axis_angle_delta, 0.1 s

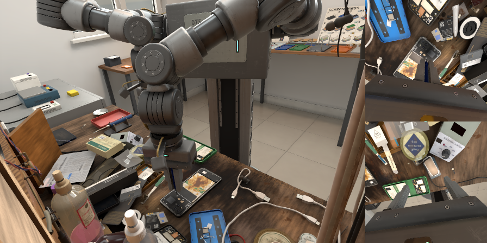R 371 -140 92, 0 0 -100, -41 -91 0, 88. L 570 8 45, 0 0 -100, 5 -100 0, 8. Base. Camera 912 215 425, -80 -39 -47, -38 92 -11

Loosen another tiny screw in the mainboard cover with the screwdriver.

right position: 0.0 0.0 0.0
left position: 0.1 0.0 0.0; rotation: 0.00 0.00 -1.00 29.4; gripper: 0.0
base: 0.0 0.0 0.0
